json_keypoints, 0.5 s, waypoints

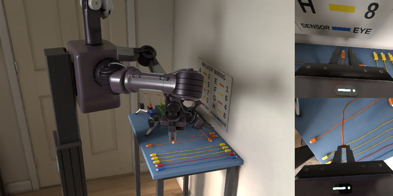R 368 -152 83, 13 20 -97, 83 -56 0, 12. L 629 -79 48, 83 -13 -54, -16 -99 0, 24. Base. Camera -182 -1215 789, 34 86 -38, 93 -37 -2
{"right": {"points": [352.1, -176.6, 198.9, 354.9, -143.5, 82.5, 381.4, -161.2, 82.5]}, "left": {"points": [529.8, -62.4, 112.6, 626.0, -100.2, 47.7, 632.9, -56.9, 47.5]}, "base": [0.0, 0.0, 0.000]}

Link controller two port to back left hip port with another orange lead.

{"right": {"points": [352.0, -176.5, 198.8, 359.6, -146.7, 82.4, 376.2, -157.8, 82.4]}, "left": {"points": [530.2, -59.7, 111.0, 626.3, -97.5, 45.9, 633.2, -54.1, 45.8]}, "base": [0.7, 0.5, 0.001]}
